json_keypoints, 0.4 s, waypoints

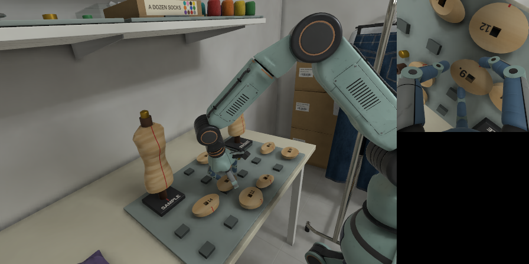R 382 187 79, 3 -37 -93, -9 92 -37, 64, tips 0 -35 145, 38 18 146, -38 18 146. Base. Camera -63 650 569, 72 -55 -41, -64 -76 -10
{"arm": {"points": [378.5, 231.3, 190.7, 385.7, 148.1, 94.9, 378.2, 225.3, 63.7], "thumb": [0.0, -35.3, 144.9], "index": [37.8, 18.2, 146.0], "middle": [-38.1, 17.9, 145.8]}, "base": [0.0, 0.0, 0.000]}

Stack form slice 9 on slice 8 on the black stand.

{"arm": {"points": [311.3, 288.8, 193.0, 319.7, 213.1, 94.0, 311.7, 276.9, 68.7], "thumb": [0.0, -35.3, 144.7], "index": [26.7, 15.9, 143.9], "middle": [-26.9, 15.6, 143.9]}, "base": [-0.1, 0.2, 0.000]}
